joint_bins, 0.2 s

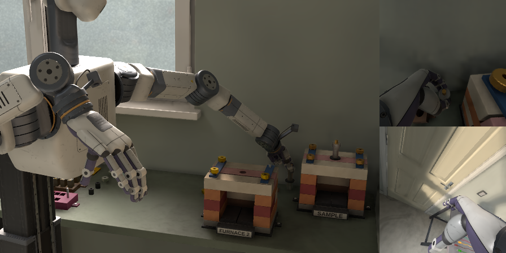R joints 98 89 -64 125 -92 88 -145, 420 -380 491, 0 0 -100, 100 0 0, 96, tips 15 -12 123, 21 106 124, 4 106 125, -13 107 122, -28 104 102. L joints 66 67 -121 41 62 -32 141, 451 839 93, 45 20 -87, 41 -91 0, 23, tips 15 -28 124, 24 -67 125, 6 -66 125, -10 -40 63, -21 -40 56. Torso joints 820. Base. Camera 929 -1181 896, -39 87 -30, 91 41 0

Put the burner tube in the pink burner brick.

128 128 128 128 128 128 128 255 128 128 128 128 128 128 128 128 128 128 128 128 128 128 128 142 143 129 150 111 124 127 23 128 128 128 128 128 127 128 128 128 128 128 128 128 128 128 128 128 128 128
